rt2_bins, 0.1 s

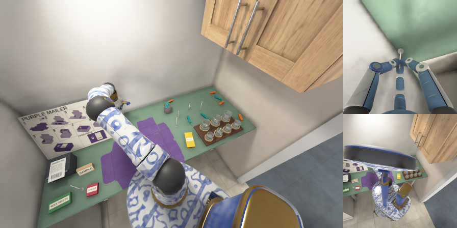R 686 -206 874, 22 -13 -97, 4 99 -13, 0, tips 0 -8 146, 7 4 147, -6 4 147. Base. Head -54 50. Camera -14 89 1592, 38 -52 -77, -81 -59 0

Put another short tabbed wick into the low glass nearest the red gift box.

0 110 121 136 131 128 113 255 128 128 128 128 128 128 128 128 128 128 128 128 128 128
